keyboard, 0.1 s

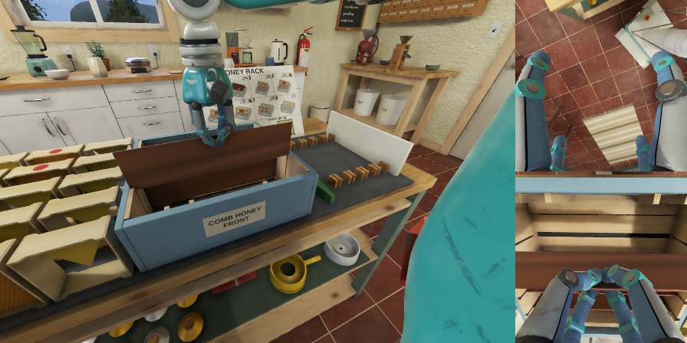R -81 160 343, 2 100 3, -93 0 37, 1, tips 0 -6 122, 7 0 122, 0 8 122, -7 0 123. L -415 -93 -161, 0 100 0, 70 0 72, 126, tips 0 73 123, 73 0 123, 0 -73 123, -73 0 123. Base. Head -46 34. Camera 355, 0 56 83, 100 0 0

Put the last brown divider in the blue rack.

R> f5 w1 j1 x1
